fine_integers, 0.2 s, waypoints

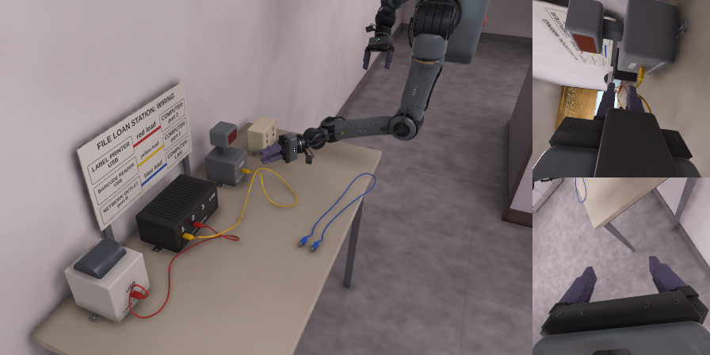R 269 -266 1008, -5 62 -78, 92 -27 -27, 94. L 497 403 876, 61 79 -7, -5 -5 -100, 24. Base. Camera -46 1593 1708, 34 -74 -58, -91 -41 0
26893,-26601,100754,-20828,-14291,-4320,9400,49653,40250,87598,-15747,5478,-5004,2386,0,0,0

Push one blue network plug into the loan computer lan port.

26889,-26570,100746,-20834,-14290,-4324,9400,47792,42014,88060,-16723,4336,-5641,2786,8,-4,-2
